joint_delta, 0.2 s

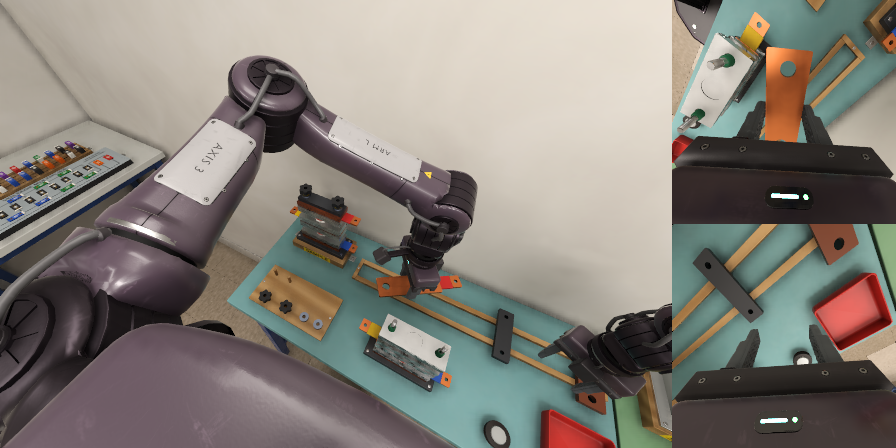R joints 94 60 -122 97 -61 -2 -22, 451 -343 153, 0 0 -100, -53 -85 0, 65. L joints 101 12 -115 97 -66 8 117, 445 17 229, 0 0 -100, 84 55 0, 48. Torso joints 875. Base. Camera 125 34 781, 56 31 -77, 48 -88 0

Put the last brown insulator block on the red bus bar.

R480487480397541543329500 L525492519548488509464490 B500500500
